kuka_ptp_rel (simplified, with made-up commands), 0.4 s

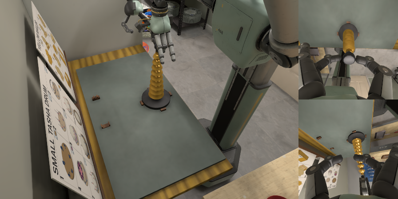R joints 121 72 -102 114 -74 34 -27, 476 -267 1157, 10 52 -85, -98 19 1, 24, tips 0 -22 129, 23 102 129, 0 20 130, -23 102 129. L joints 143 4 -115 99 -59 49 -82, 452 -33 1207, 0 0 -100, 2 -100 0, 32, tips 0 26 128, 23 -95 135, 0 -24 131, -23 -98 134. Torso joints 773. Base. Camera 731 629 1680, -23 -63 -74, -94 34 0

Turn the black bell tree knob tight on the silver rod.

R: PTP_REL {A1 -0.06, A2 0.07, A3 -0.03, A4 0.10, A5 0.08, A6 -0.08, A7 0.01}
R: GRIP(24.8)
L: PTP_REL {A1 -4.59, A2 1.29, A3 5.88, A4 -0.99, A5 -8.35, A6 -3.48, A7 41.33}
L: SET_index({index_x 0.0, index_y -2.0, index_z -1.4})
L: SET_ring({ring_x 0.0, ring_y 0.9, ring_z -0.3})
SET_torso({t1 0.9})
